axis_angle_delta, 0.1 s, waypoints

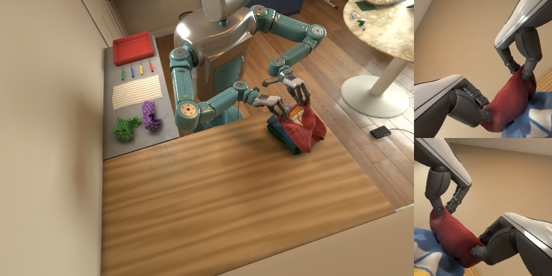R 591 -66 136, 76 12 -63, 61 17 77, 1, tips 21 34 125, 22 53 126, 5 48 125. L 594 48 136, 77 -15 -63, -60 18 -78, 2, tips 13 -34 125, 22 -50 126, 3 -52 127. Base. Camera 854 -586 818, -49 26 -83, 61 78 -12

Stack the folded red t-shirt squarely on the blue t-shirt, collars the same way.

right position: -0.5 0.0 -0.6; rotation: 0.19 0.98 -0.12 0.6; gripper: 0.0; thumb: 0.0 4.1 -2.1; index: -0.4 -3.0 -1.6; middle: 0.0 -1.2 -0.7
left position: -0.5 0.0 -0.5; gripper: 0.0; thumb: 0.8 -4.3 -2.3; index: -0.5 2.8 -1.6; middle: 0.3 1.7 -0.9
base: -0.1 0.0 0.0
